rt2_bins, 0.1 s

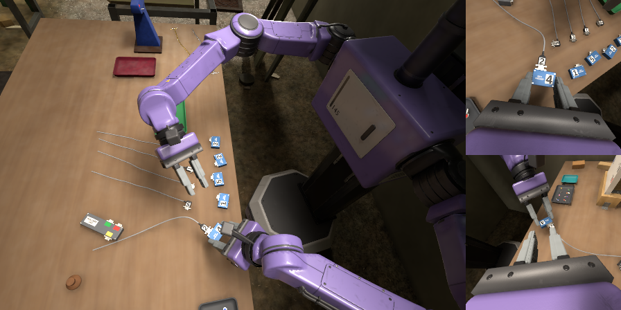R 577 59 157, -25 78 -57, 95 31 0, 27. L 541 166 68, 38 -51 -77, -78 -62 3, 44. Camera 625 302 705, -25 -48 -84, -95 30 11

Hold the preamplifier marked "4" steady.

0 125 135 122 128 128 128 182 127 128 128 125 126 114 164
